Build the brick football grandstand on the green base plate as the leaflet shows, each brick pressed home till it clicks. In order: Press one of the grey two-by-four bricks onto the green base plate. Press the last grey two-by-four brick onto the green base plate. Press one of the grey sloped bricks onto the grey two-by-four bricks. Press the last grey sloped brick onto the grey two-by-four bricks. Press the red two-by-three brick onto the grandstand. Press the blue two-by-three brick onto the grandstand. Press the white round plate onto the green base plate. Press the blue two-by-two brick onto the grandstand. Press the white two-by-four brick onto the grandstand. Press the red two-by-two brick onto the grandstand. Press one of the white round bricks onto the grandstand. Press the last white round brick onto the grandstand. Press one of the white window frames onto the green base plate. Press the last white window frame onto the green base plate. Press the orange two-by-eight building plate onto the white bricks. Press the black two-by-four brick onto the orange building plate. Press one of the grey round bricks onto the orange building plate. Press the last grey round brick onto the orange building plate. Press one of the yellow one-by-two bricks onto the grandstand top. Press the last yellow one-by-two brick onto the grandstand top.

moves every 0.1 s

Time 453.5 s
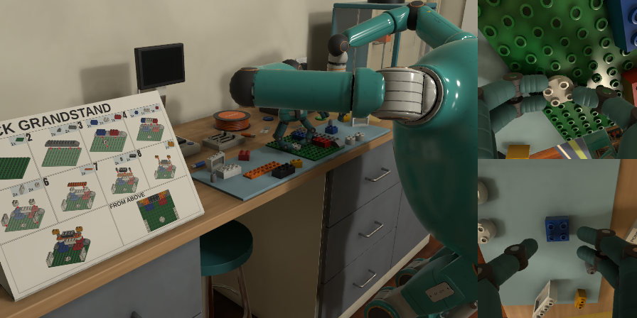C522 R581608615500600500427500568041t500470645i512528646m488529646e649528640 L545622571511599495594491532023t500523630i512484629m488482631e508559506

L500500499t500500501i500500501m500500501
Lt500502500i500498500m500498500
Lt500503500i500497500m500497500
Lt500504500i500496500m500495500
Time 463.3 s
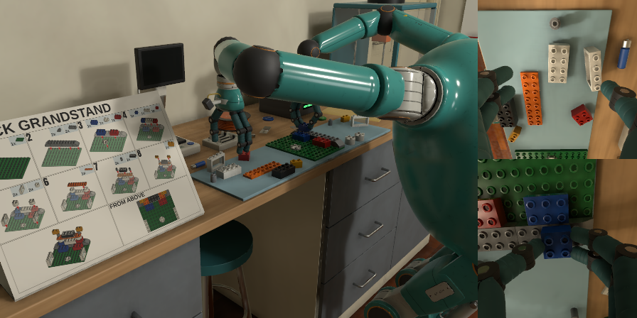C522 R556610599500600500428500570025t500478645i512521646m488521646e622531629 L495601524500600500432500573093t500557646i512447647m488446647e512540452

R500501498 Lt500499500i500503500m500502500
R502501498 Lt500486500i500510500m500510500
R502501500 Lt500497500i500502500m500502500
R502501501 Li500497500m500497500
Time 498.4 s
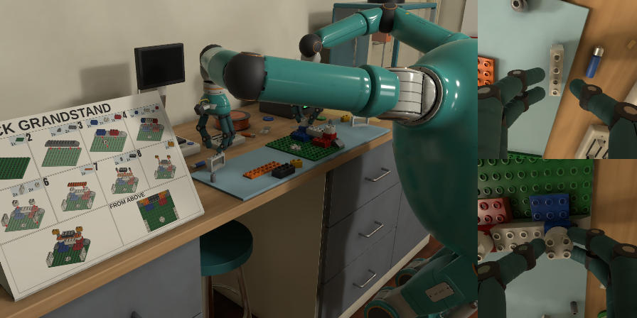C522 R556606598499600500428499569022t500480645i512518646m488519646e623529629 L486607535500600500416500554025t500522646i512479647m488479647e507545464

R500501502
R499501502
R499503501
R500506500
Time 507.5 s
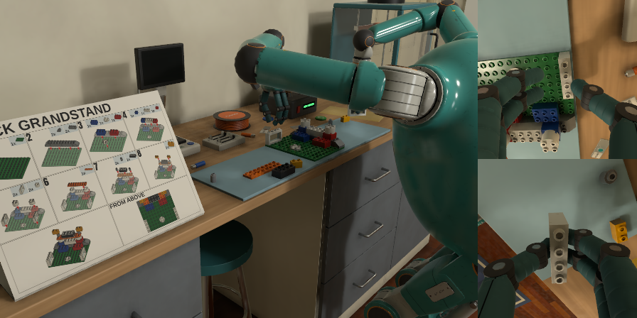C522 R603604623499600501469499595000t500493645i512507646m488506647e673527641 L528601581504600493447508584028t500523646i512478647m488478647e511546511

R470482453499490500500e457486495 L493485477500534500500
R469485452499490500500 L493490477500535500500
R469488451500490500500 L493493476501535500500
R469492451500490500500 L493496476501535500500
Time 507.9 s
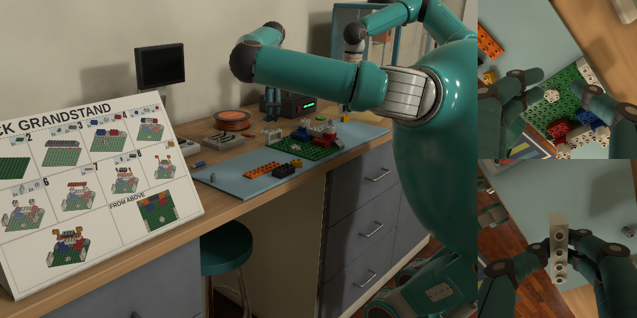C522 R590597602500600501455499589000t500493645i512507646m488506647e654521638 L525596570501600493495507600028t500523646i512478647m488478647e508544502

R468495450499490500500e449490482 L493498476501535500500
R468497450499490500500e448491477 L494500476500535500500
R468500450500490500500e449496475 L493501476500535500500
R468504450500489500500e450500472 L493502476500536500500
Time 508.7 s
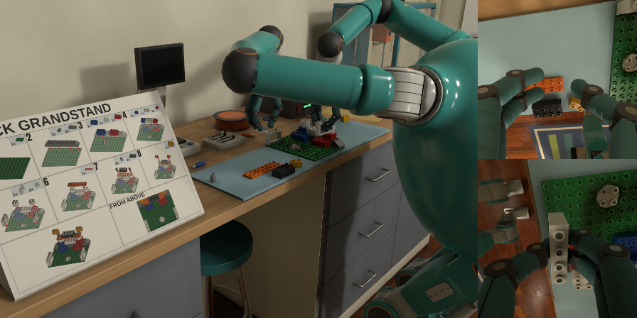C522 R564602560501600500431500572000t500493645i512507646m488506647e611522614 L520597550497600498585504553028t500523646i512478647m488478647e505545478

R488528481500496501500 L493507476500535499500e502499469
R495521492 L493507477500535499500e504496472
R499512498 L493508477500535499500
L493509476500535499500
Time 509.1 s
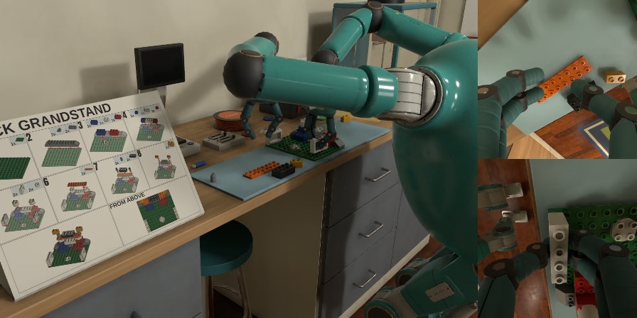C522 R561612555500600500428500570000t500493645i512507646m488506647e605528610 L517600539498600500600502504028t500523646i512478647m488478647e507544466

L493510476500536499500
L493512477499536499500
L493514477499535500500
L494516478499532500500
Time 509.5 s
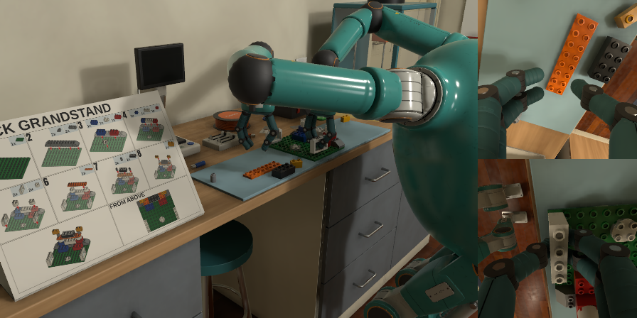C522 R561612555500600500428500570000t500493645i512507646m488506647e605528610 L514605529499600500588500453028t500523646i512478647m488478647e510544454

L495516483499525499500
L497514490500516499500
L498509496500508500500
hold
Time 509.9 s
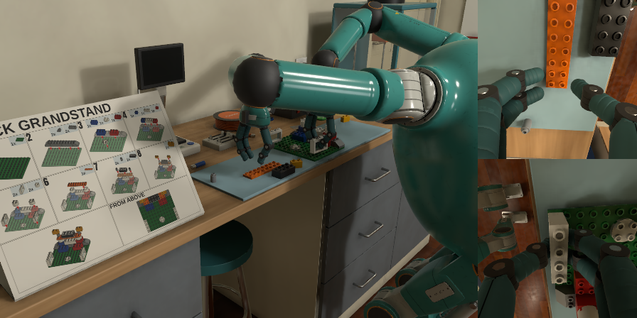C522 R561612555500600500428500570000t500493645i512507646m488506647e605528610 L512611524500600500573500432028t500523646i512478647m488478647e512544450

L500500500
hold
Lt500501500
Lt500508502i500492502m500492502
Lt500524505i500477504m500476504
Lt500539503i500459502m500459502
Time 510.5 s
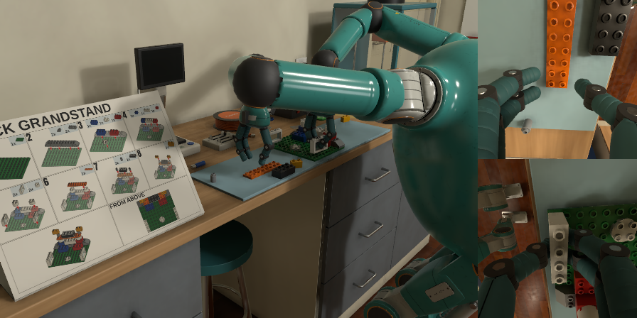C522 R561612555500600500428500570000t500493645i512507646m488506647e605528610 L512611524500600499573500431045t500532648i512470649m488470649e512544450

Lt500543497i500458498m500458498
Lt500528495i500472496m500472496
Lt500516495i500484496m500484496
Lt500507498
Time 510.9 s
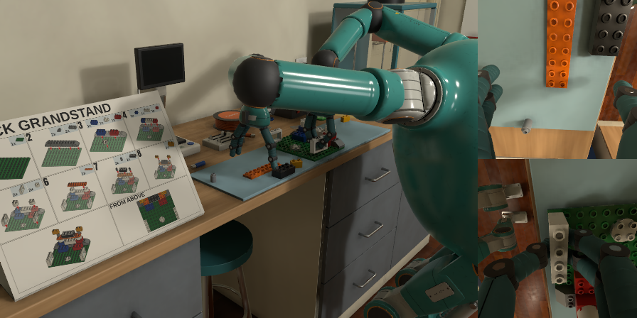C522 R561612555500600500428500570000t500493645i512507646m488506647e605528610 L512611524500600499573500431126t500572646i512430647m488429647e512544450

hold
Lt500501500m500499500
R500501500500499500500 Lt500495500i500504500m500504500
R501505499502497502500 Lt500487500i500512500m500512500
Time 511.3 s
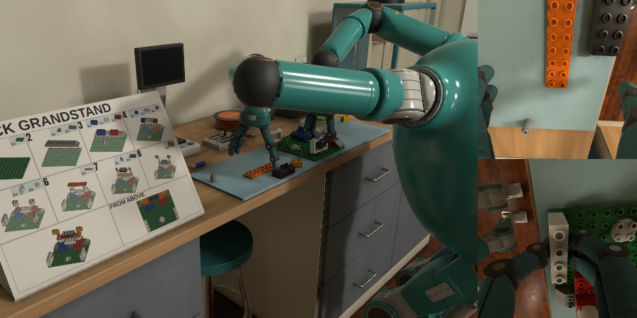C522 R561612555500600500428500569000t500493645i512507646m488506647e605528610 L512611524500600499573500431126t500574646i512427647m488427647e512544450

R502509498504495503500 Lt500488500i500512500m500512500
R501508498503496503500 Lt500490500i500511500m500511500
R500506499 Lt500493500i500509500m500510500
Lt500494500i500504500m500504500
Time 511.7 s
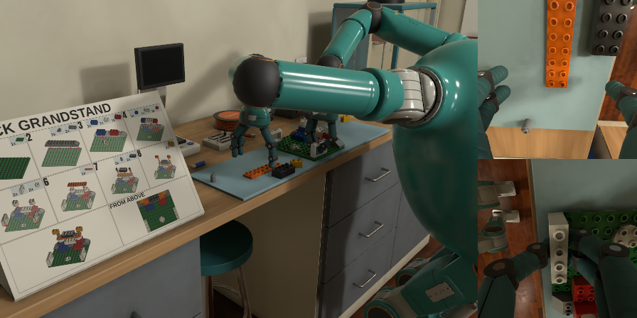C522 R561615555496600504425494566000t500493645i512507646m488506647e604528609 L512611524500600500573500431102t500560646i512442647m488442647e512544450

R500501501 Lt500495500i500504500m500504500
R499501500 Lt500503500
R499501499 Lt500499501i500507500m500506500
R500501498 Lt500498500i500501500m500501500
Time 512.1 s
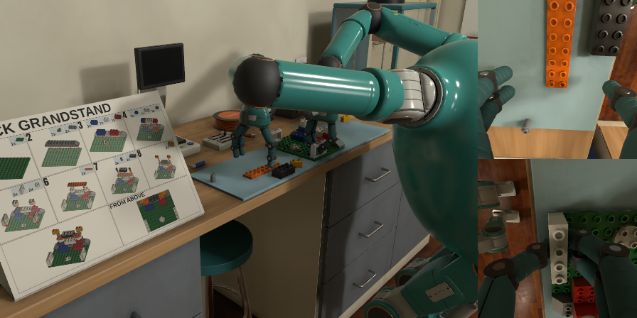C522 R561615555496600504425494566000t500493645i512507646m488506647e604528609 L512611524500600499573500431096t500559646i512446647m488446647e512544450

R502501498e499497497 Lt500494500i500503500m500503500
R502501500 Lt500498499i500498500m500498500
R502502502
R500502503
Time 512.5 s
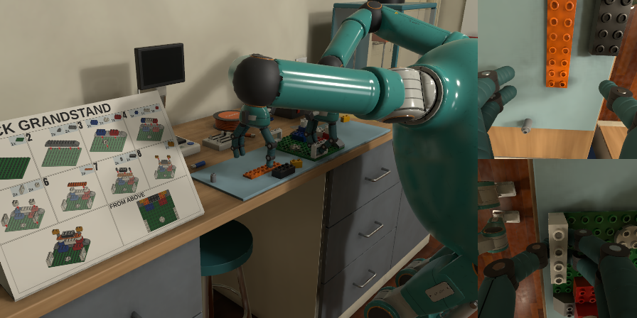C522 R561615554496600504425494566000t500493645i512507646m488506646e604527609 L512611524500600500573500431091t500555646i512447647m488447647e512544450

R499502502
R499504501
R499506499 L500500500
R499510499
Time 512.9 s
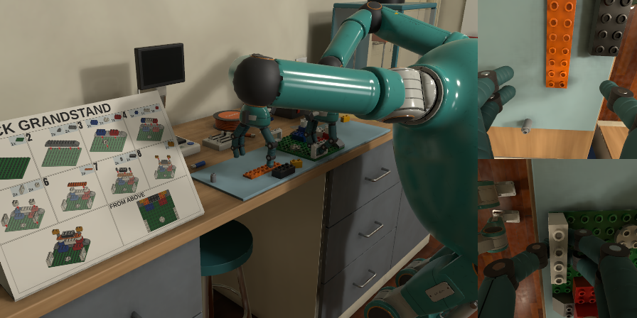C522 R561616555496600504425494566000t500493645i512507646m488506646e603528609 L513611524500600500573500431092t500555646i512446647m488446647e512544450

R499512500
R500511500
R500510499500500499500
hold
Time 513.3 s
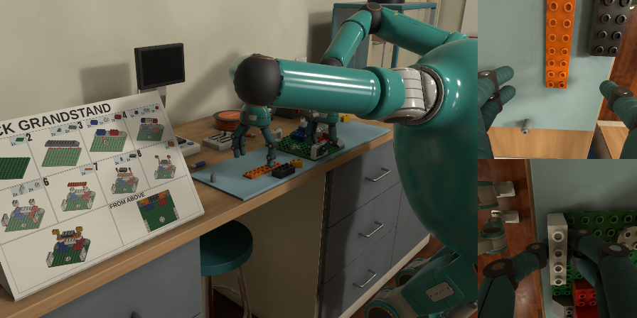C522 R561617555496600504425494566000t500492645i512506645m488505646e603528609 L513611524500600499573500431092t500555646i512446647m488446647e512544450

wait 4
L498500500
hold
hold
hold
R500505499t500506497i500496498m500495498 L501493501t500491500i500508500m500507500
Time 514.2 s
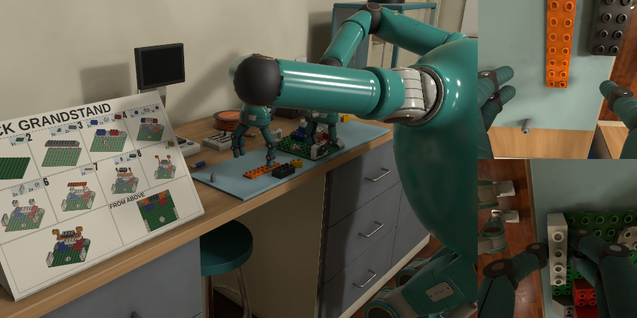C522 R561617555496600504425494566000t500492645i512506645m488505646e603528608 L513611524500600499573499431092t500555646i512446647m488446647e512544450

R500500499t500500499i500499500m500499500 L502486503t500488497i500511498m500511499
R500499499t500498500i500501500m500501500 L506483507i500511496m500511497
Rt500497500i500502500m500502500 L509487509t500494496i500512489m500512491
Rt500496500i500504499m500504499 L507506508501500500500t500496496i500513486m500513485
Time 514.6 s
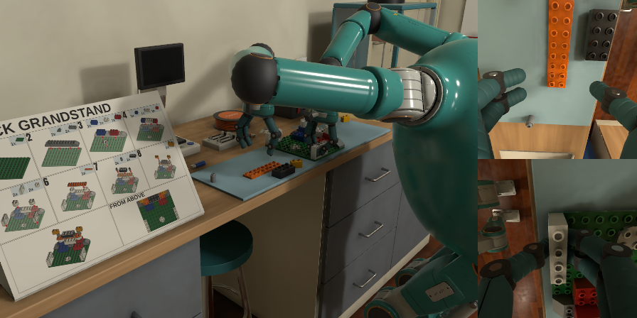C522 R561616554496600504425495566002t500489645i512509646m488508646e603528608 L515605527500600500573500431063t500543642i512463640m488462641e511543452

Rt500492500i500509500m500509500 L503525504t500493492i500511488m500511487
Rt500489500i500513500m500514500 L501528501t500488488i500503493m500503493
Rt500490501i500511501m500512501 L500519501i500502498m500503497
L500509501t500496499i500499499m500500499
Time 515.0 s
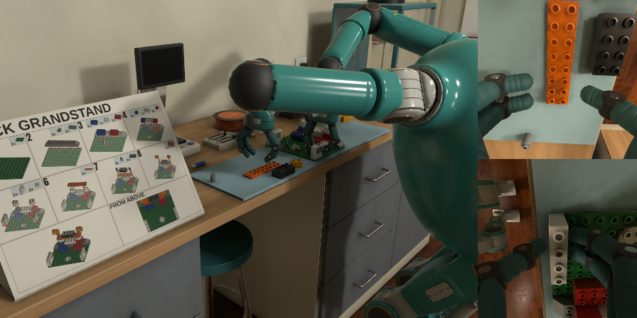C522 R561616554496600504425495566025t500478645i512520646m488520646e603528608 L516615527500600500573500431044t500530630i512470630m488469631e510547453

Lt500503506i500503499m500503498
L500501499t500505503i500501500m500502500
R500499500 Lt500499496
R500490500 L500500500t500499495i500501500m500501500
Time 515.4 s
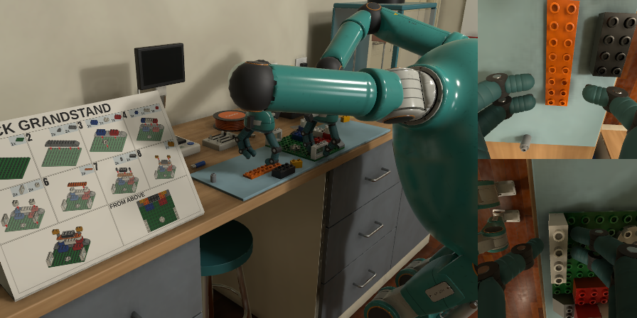C522 R561616554497600504425495566028t500477646i512522646m488522646e603528609 L516615527500600500573500431044t500533632i512471630m488471630e510547453

R501479502 Lt500495496i500504499m500503499
R503467510e515480507 Lt500501499i500501500m500501500
R506462521t500504500i500497500m500496500 Lt500498499i500502500m500503500
R511470537t500503499i500499500m500498500 Li500498501m500498501
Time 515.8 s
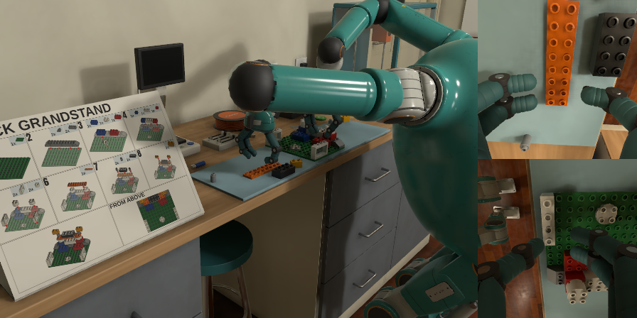C522 R563602561496600504425494566025t500478646i512521646m488520647e609521612 L516615527500600501573500431041t500531630i512473630m488473630e510547453

R515483550499501499500t500507498i500496499m500495499
R517493557t500502500i500500501m500499500
R517499558499501498500t500505499i500497499m500496499e541503532 Lm500499500
R518503557t500499501i500499501m500500501 Le500498501
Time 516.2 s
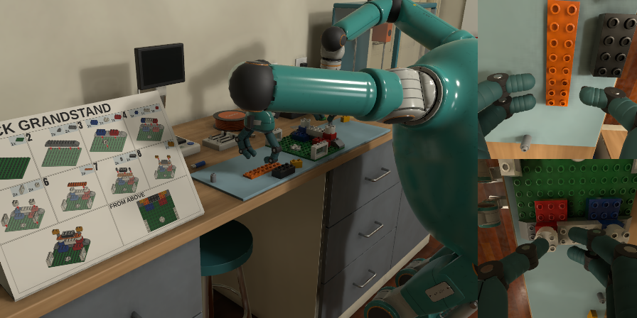C522 R570599585498600502426497567018t500483645i512519646m488517646e626521627 L516615527500600500573500431041t500530629i512471631m488471631e510547453

R517505556499501499500t500502500i500497500m500498500
R517507557499501499500t500498501i500500501m500501501
R517510558
R516510557500500499500m500501500
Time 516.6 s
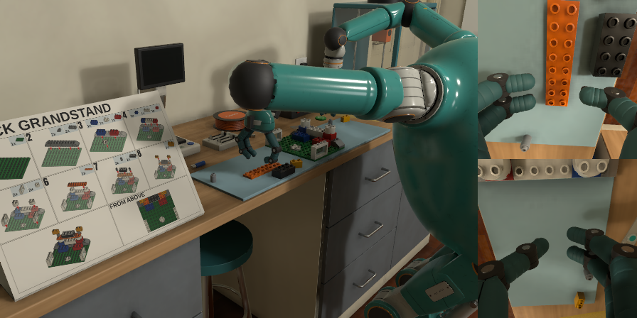C522 R577602610499600501426498567019t500482645i512518647m488518647e643525637 L516615527500600500573500431041t500530629i512471631m488471631e510547453

R517510556499501499500
R516511553t500499500
R515511548500500499500e522508506
R511509537500500499500e513505503
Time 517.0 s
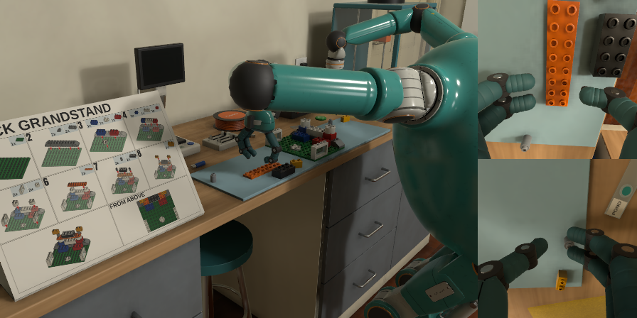C522 R584607632500600499427500568020t500481646i512518647m488518647e655531642 L516615527500600500573500431041t500530629i512471631m488471631e510547453

R507505525
R503502512
hold
hold
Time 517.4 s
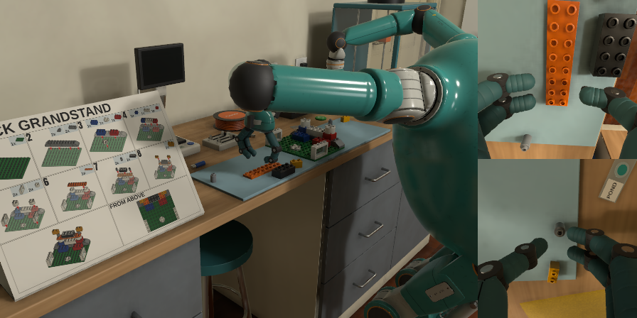C522 R585608637500600499427500568020t500481646i512518647m488518647e657532642 L516615527500600501573500431041t500530629i512471631m488471631e510547453

hold
hold
hold
L501500500
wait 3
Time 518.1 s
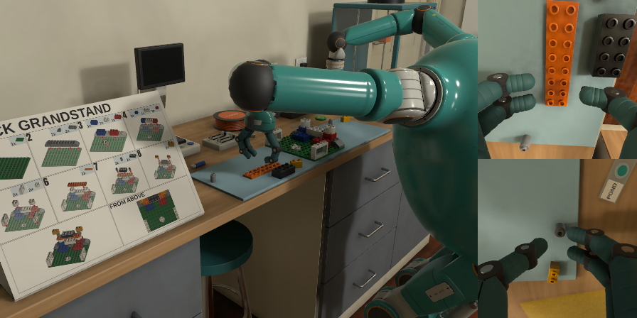C522 R584608637500600500427500568020t500481646i512518647m488518647e657532642 L516615527500600500573500431041t500530629i512471631m488471631e510547453

L501507500
L502513500499500500500
L501518500e498505503
L500520500e499503504
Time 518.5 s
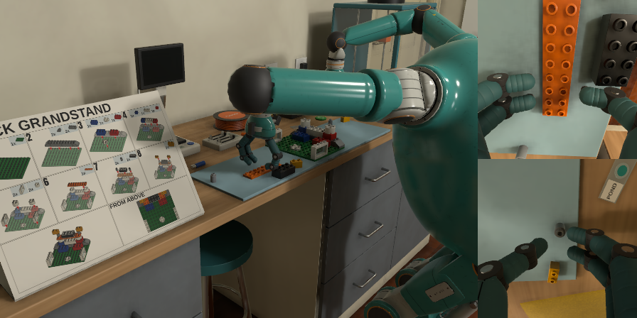C522 R584608637500600500427500568020t500481646i512518647m488518647e657532642 L516621527500600499573500431041t500530629i512471631m488471631e509549454

L500516500e498504502
L500510500t500495500i500504500m500504500
L500505500i500505500m500505500
Lt500495500i500505500m500505500
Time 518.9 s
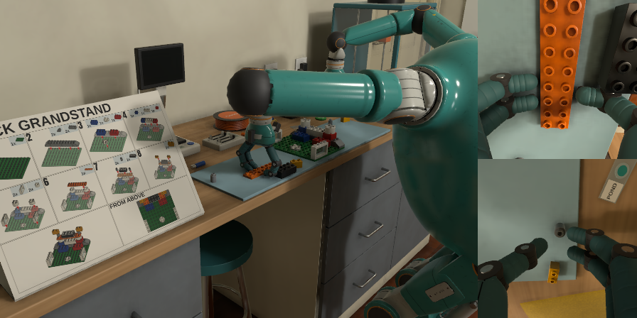C522 R584608637500600500427500568020t500481646i512518647m488518647e657532642 L516625527500600500573500431034t500526629i512474631m488475631e509550455

Li500505500m500505500
Lt500498500i500505500m500505500
L500501500t500498500i500505500m500505500
Lt500502500i500502500m500505500
Lt500500499m500501499
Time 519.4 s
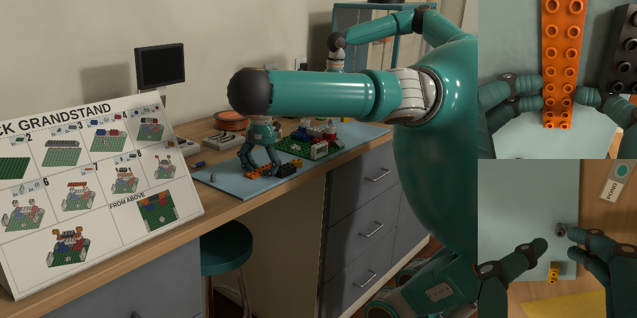C522 R584608637500600500427500568020t500481646i512518647m488518647e657532642 L516625527500600500573500431029t500525629i512479631m488479631e509550455

Lt500498499i500502499m500502499
Lt500495498i500503498m500502498
hold
Lt500495499i500504499m500504499
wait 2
L500491500t500492497i500507498m500507498
L501481501t500488495i500510496m500510496
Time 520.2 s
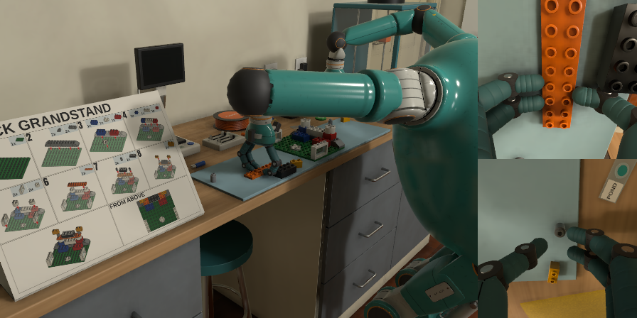C522 R584608637500600500427500568020t500481646i512518647m488518647e657532642 L516624527500600499573500431026t500523629i512480630m488480630e509550455

L506470507500495500500i500510496
L513466515500488500500t500487493i500511495m500511495
L523471526500480500500
L531479536500473500500
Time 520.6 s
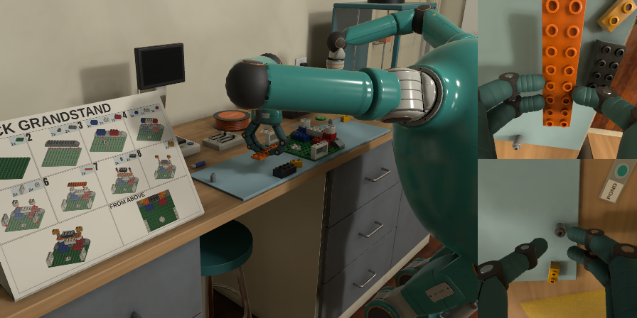C522 R584608636500600500427500568020t500481646i512518647m488518647e657532642 L522611534500600500583500445025t500523630i512480630m488481630e508548461

L535486541500469499500e491504553
L537490543500467499500e495502558
L537492543500467500500e499502559
L537494542501467500500e504503558
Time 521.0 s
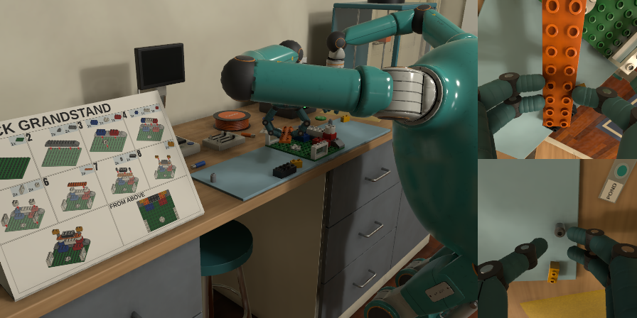C522 R584608637500600500427500568020t500481646i512518647m488518647e657532642 L537606552500600499599500489025t500523630i512480630m488481630e505549486

L537496542501467500500e509502558
L537496543501467499500e514498557
L537497543501467499500
L536498542501468500500
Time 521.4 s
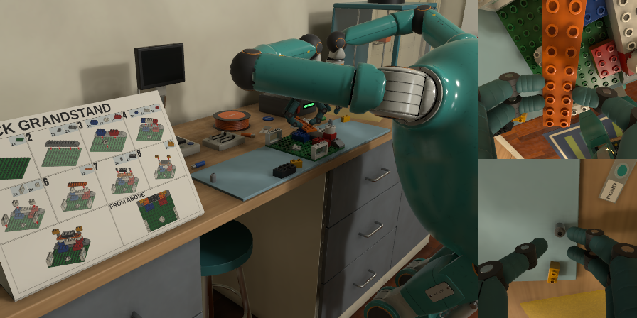C522 R584608637500600500427500568020t500481646i512518647m488518647e657532642 L553604571501600500593500537025t500523630i512480630m488481630e510549510

L532499538500471500500
L528499532501475500500
L520500523501481500500
L513500515501488499500
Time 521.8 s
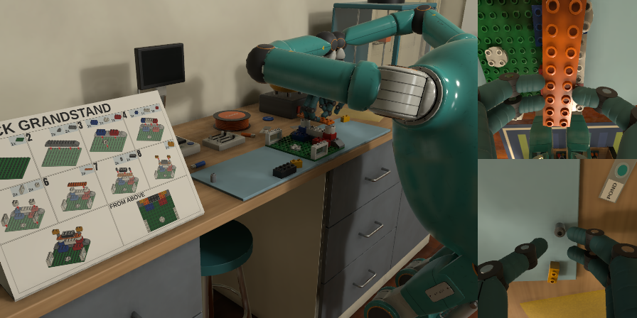C522 R585608637500600500427500568020t500481646i512518647m488518647e657532642 L565604585500600500573500568025t500523630i512480630m488481630e519549527

L506500507501494499500
R500500500 L502500502
hold
L500500500
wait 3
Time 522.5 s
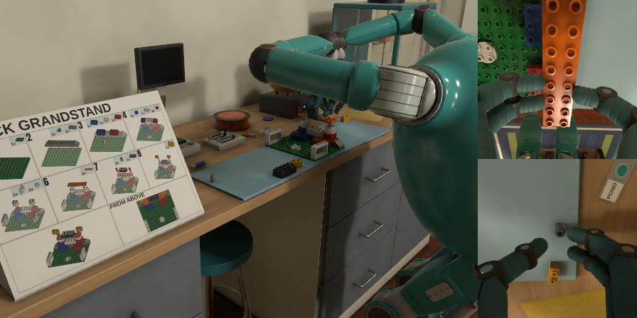C522 R585608637500600500427500568020t500481646i512518647m488518647e657532642 L567604587501600501569499572025t500523630i512480630m488481630e520549528

L501505501499500501500
L502509503
L502509502
L501506501
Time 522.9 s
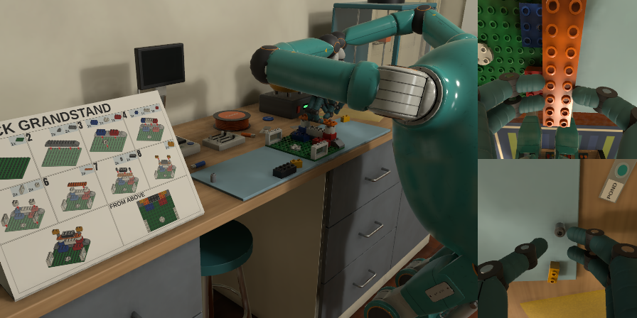C522 R585608637500600500427500568020t500481646i512518647m488518647e657532642 L567607588500600500569500572025t500523630i512480630m488481630e521550530

L500503501
L499501501
hold
L498501499
L499501498
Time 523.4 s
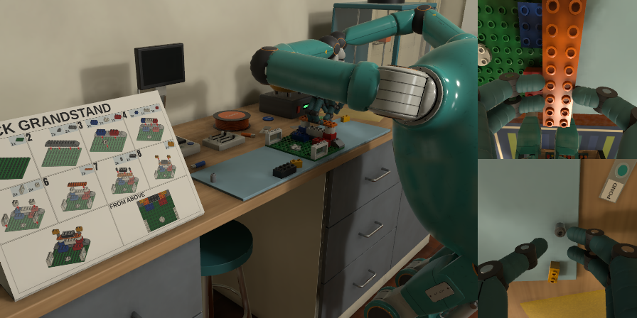C522 R585608637500600500427500568020t500481646i512518647m488518647e657532642 L567607588500600500569500572025t500523630i512481630m488481630e521551530

L501501498
L502501500
L502501501
L501502502
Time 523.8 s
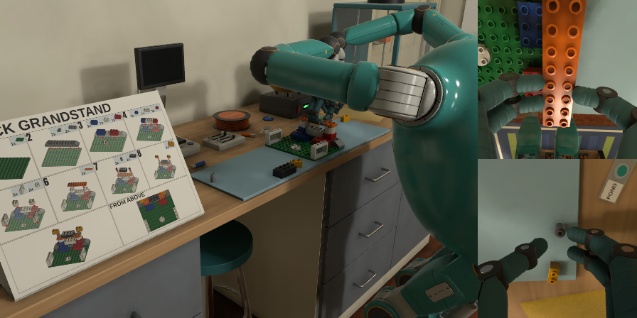C522 R584608636500600500427500568020t500481646i512518647m488518647e657532642 L567607588500600500569500572025t500523630i512480630m488481630e521551530

L499502502
L499503500
L500504500
L500505500
hold
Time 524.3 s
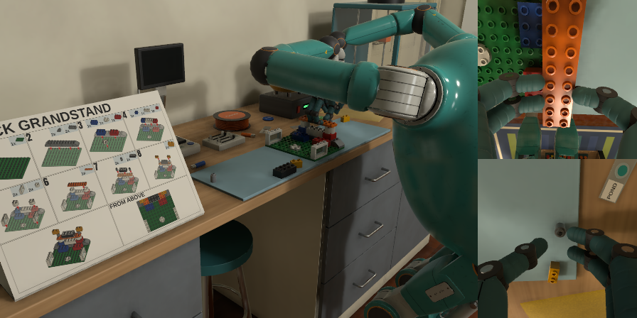C522 R585608636500600500427500568020t500481646i512518647m488518647e657532642 L567607588500600500569500572025t500523629i512481630m488481630e521551530

L500505500
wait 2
L500502500t500493496i500506498m500506498
L500500500t500500501i500501500m500501500
Lt500502500i500498500m500498500
Lt500503500i500497500m500497500
L500500500t500505500i500495500m500495500
Lt500508500i500491500m500491500
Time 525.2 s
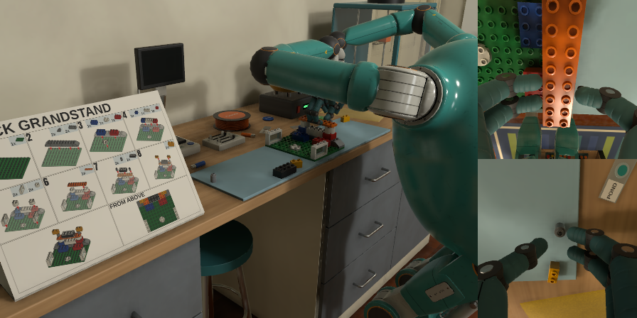C522 R585608637500600500427500568020t500481646i512518647m488518647e657532642 L567607588500600500569500572032t500527630i512477630m488477630e521551530

Lt500507500i500491500m500491500
Li500493500m500493500
hold
L500499500
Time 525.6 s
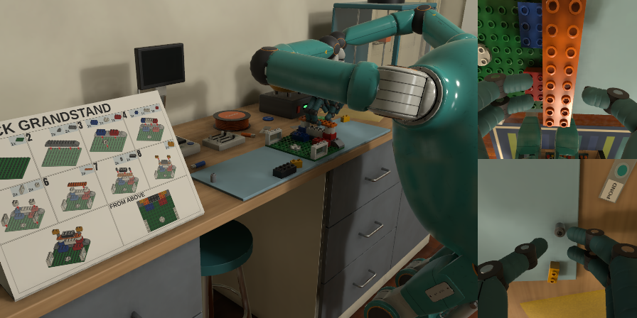C522 R585608637500600500427500568020t500481646i512518647m488518647e657532642 L567607588500600500569500572046t500533629i512469631m488469630e521551530

L500495500
L499490501
L495492506
L492496511
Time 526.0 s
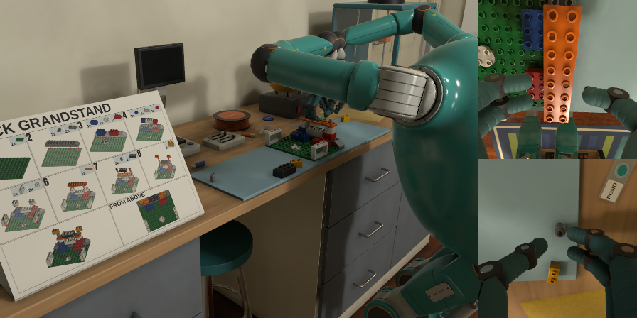C522 R585608637500600500427500568020t500481646i512518647m488518647e657532642 L566604589500600500569500572047t500533630i512469631m488469630e521549530

L494499509
hold
hold
Lt500497500i500504500m500504500
